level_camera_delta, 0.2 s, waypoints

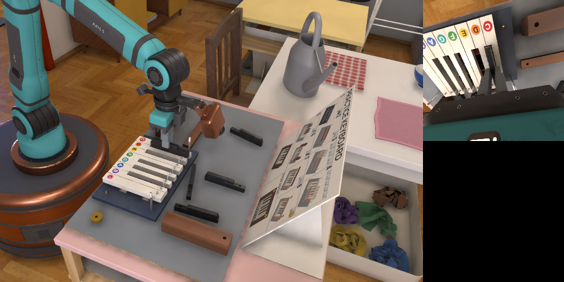R -72 649 760, 0 100 0, 36 0 93, 9. Camera 731, 5 64 76, 100 -8 0

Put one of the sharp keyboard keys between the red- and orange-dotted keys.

R500506499500500500491
